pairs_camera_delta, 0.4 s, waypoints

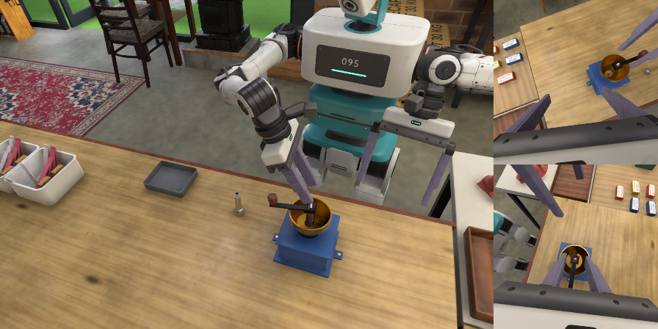R 144 58 768, 48 72 50, -31 67 -67, 46. L 324 49 738, -17 91 38, -82 -35 45, 128. Base. Camera 1695, -7 -72 -69

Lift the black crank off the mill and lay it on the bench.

R: position x=+7 y=+40 z=+36 rotation rx=+0.1 ry=+0.5 rz=+0.5 | L: position x=+0 y=+0 z=+0 | base forward=+0 left=+0 turn_left=+0.0
